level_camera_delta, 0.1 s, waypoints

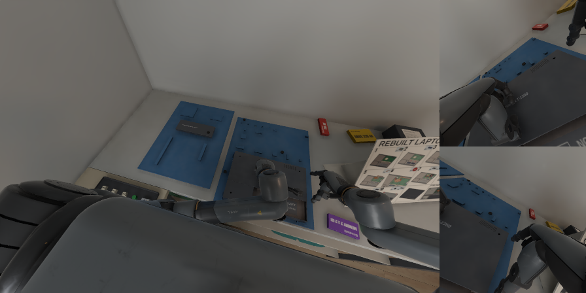R 383 580 191, -11 99 6, 37 -2 93, 69, tips 17 -13 122, 29 101 125, 6 44 75, -13 40 67. L 187 599 237, 1 100 0, -18 0 -98, 11, tips 17 -27 107, 26 -65 109, 6 -44 75, -13 -40 67. Base. Head 15 57. Camera 641, 0 84 55, 100 0 0

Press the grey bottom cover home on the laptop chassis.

R500500500500500501501t500500500i501504499m500501500r500500500 L502505499500500500501t500500500i500500500m500500499r500500499 B500500500 E501500
